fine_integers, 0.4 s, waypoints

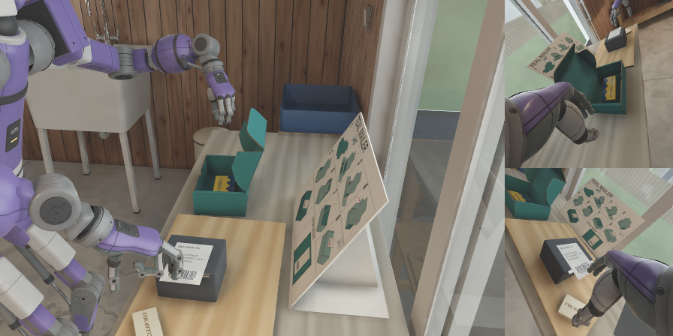R 452 -311 117, 3 2 -100, 89 45 3, 87, tips 15 -4 125, 24 97 125, 6 98 125, -10 40 66. L 468 357 157, 0 0 -100, -61 79 0, 29, tips 15 -25 124, 24 -69 125, 6 -69 125, -10 -40 66. Base. Camera 700 -872 646, -9 88 -47, 99 11 1
45165,-31087,11669,16363,26627,451,8685,1526,-408,12454,2375,9723,12541,639,9831,12485,-1013,4019,6596,46764,35737,15708,-10167,29676,-23,2855,1456,-2547,12436,2365,-6883,12524,599,-6921,12502,-1009,-4019,6566,0,0,0

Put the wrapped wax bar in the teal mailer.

45101,-32968,7207,16199,26732,402,8727,1445,-481,12452,2376,9738,12538,640,9855,12488,-1011,4019,6605,46858,35788,15660,-10122,29688,-23,2986,1468,-2576,12429,2351,-6915,12526,600,-6951,12505,-1008,-3990,6415,0,3,-1
